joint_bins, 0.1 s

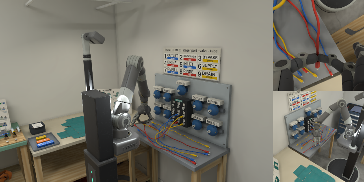R joints -9 21 25 122 -18 41 -116, 444 253 101, 1 9 -100, -80 59 5, 0, tips 0 -14 157, 30 99 175, 0 7 161, -30 99 175. Torso joints 721. Base. Camera -611 -1155 810, 56 80 -23, 81 -58 -4

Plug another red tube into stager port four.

127 125 123 125 127 132 138 0 128 128 128 128 126 128 128 128 128 128 127 128 128 128 128 128
